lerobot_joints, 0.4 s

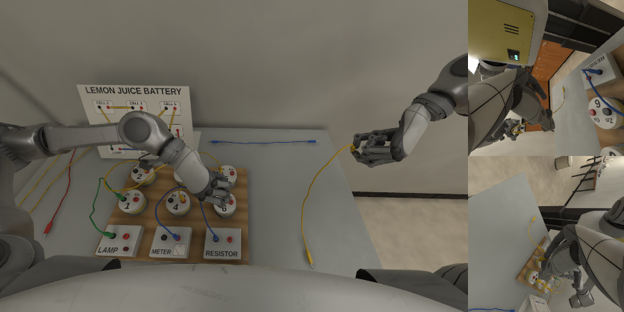R joints 93 100 -112 113 -35 73 -4, 419 -306 260, 31 65 -69, -95 16 -28, 0, tips 18 40 122, 19 61 123, 7 49 68, -11 47 61. L joints 52 63 -64 133 -63 44 74, 318 32 210, 22 -63 -75, 87 47 -13, 13, tips 16 -30 122, 18 -71 124, 7 -47 80, -11 -43 72. Torso joints 777. Base. Camera 128 2 616, 59 2 -81, 4 -100 0
{"right_j1.pos": 92.8, "right_j2.pos": 99.8, "right_j3.pos": -111.6, "right_j4.pos": 113.2, "right_j5.pos": -34.7, "right_j6.pos": 73.1, "right_j7.pos": -3.7, "right_grip.pos": 0, "right_thumb_x.pos": 18.0, "right_thumb_y.pos": 40.4, "right_thumb_z.pos": 121.9, "right_index_x.pos": 19.2, "right_index_y.pos": 61.2, "right_index_z.pos": 123.0, "right_middle_x.pos": 7.0, "right_middle_y.pos": 48.9, "right_middle_z.pos": 68.2, "right_ring_x.pos": -11.2, "right_ring_y.pos": 46.5, "right_ring_z.pos": 60.5, "left_j1.pos": 51.6, "left_j2.pos": 62.9, "left_j3.pos": -64.4, "left_j4.pos": 132.8, "left_j5.pos": -63.0, "left_j6.pos": 44.0, "left_j7.pos": 74.2, "left_grip.pos": 12, "left_thumb_x.pos": 16.4, "left_thumb_y.pos": -30.3, "left_thumb_z.pos": 121.8, "left_index_x.pos": 17.9, "left_index_y.pos": -71.2, "left_index_z.pos": 123.8, "left_middle_x.pos": 6.7, "left_middle_y.pos": -46.9, "left_middle_z.pos": 79.8, "left_ring_x.pos": -10.9, "left_ring_y.pos": -43.4, "left_ring_z.pos": 71.6, "t1.pos": 776.9, "forward.pos": 0.0, "left.pos": 0.0, "turn_left.pos": 0.0}

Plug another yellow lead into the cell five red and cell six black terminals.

{"right_j1.pos": 90.3, "right_j2.pos": 112.7, "right_j3.pos": -111.7, "right_j4.pos": 119.7, "right_j5.pos": -24.8, "right_j6.pos": 73.1, "right_j7.pos": -2.1, "right_grip.pos": 0, "right_thumb_x.pos": 17.0, "right_thumb_y.pos": 47.4, "right_thumb_z.pos": 118.9, "right_index_x.pos": 20.3, "right_index_y.pos": 54.5, "right_index_z.pos": 119.9, "right_middle_x.pos": 7.1, "right_middle_y.pos": 48.9, "right_middle_z.pos": 68.1, "right_ring_x.pos": -11.1, "right_ring_y.pos": 46.5, "right_ring_z.pos": 60.4, "left_j1.pos": 62.3, "left_j2.pos": 49.2, "left_j3.pos": -73.8, "left_j4.pos": 131.5, "left_j5.pos": -79.3, "left_j6.pos": 35.8, "left_j7.pos": 99.4, "left_grip.pos": 12, "left_thumb_x.pos": 16.7, "left_thumb_y.pos": -30.1, "left_thumb_z.pos": 121.8, "left_index_x.pos": 17.9, "left_index_y.pos": -71.1, "left_index_z.pos": 123.8, "left_middle_x.pos": 6.7, "left_middle_y.pos": -46.9, "left_middle_z.pos": 79.9, "left_ring_x.pos": -10.9, "left_ring_y.pos": -43.4, "left_ring_z.pos": 71.6, "t1.pos": 776.9, "forward.pos": 0.1, "left.pos": 0.0, "turn_left.pos": 0.0}
